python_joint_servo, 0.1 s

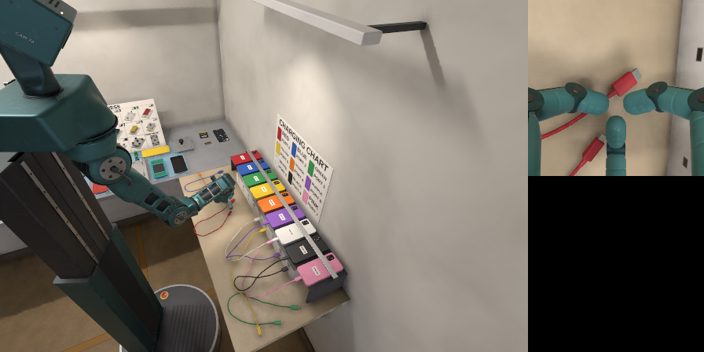R joints -48 17 72 34 -89 45, 337 388 29, 27 37 -89, 96 -15 23, 16, tips 0 -16 136, 14 8 136, -14 8 136. Torso joints 822. Base. Camera 445 -524 1016, 5 74 -67, 100 -4 3
arm.servo_j([-0.837, 0.295, 1.258, 0.595, -1.551, 0.786])
arm.gripper.move(0.016)
arm.move_thumb(0.000, -0.016, 0.136)
arm.move_index(0.014, 0.008, 0.136)
arm.move_middle(-0.014, 0.008, 0.136)
torso.move(0.822)
base.move(0.000, 0.000, 0.000)

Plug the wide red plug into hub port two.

arm.servo_j([-0.837, 0.334, 1.145, 0.597, -1.491, 0.744])
arm.move_thumb(0.000, -0.016, 0.137)
arm.move_middle(-0.015, 0.008, 0.137)
